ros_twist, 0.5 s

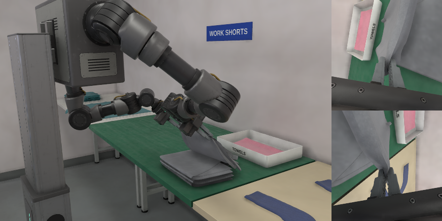R 507 -164 186, 67 -26 -69, 70 -5 71, 7. L 523 50 185, 65 -34 -68, -71 5 -71, 10. Base. Camera -325 -1075 566, 55 81 -21, 82 -57 -3

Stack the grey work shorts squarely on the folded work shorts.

right_twist: {linear: {x: -0.055, y: 0.006, z: -0.039}, angular: {x: 0.00, y: -0.12, z: -0.01}}
right_gripper: {position: 0.004}
left_twist: {linear: {x: -0.055, y: 0.004, z: -0.039}, angular: {x: 0.00, y: -0.11, z: 0.00}}
left_gripper: {position: 0.006}
cmd_vel: {linear: {x: 0.000, y: 0.000}, angular: {z: 0.000}}
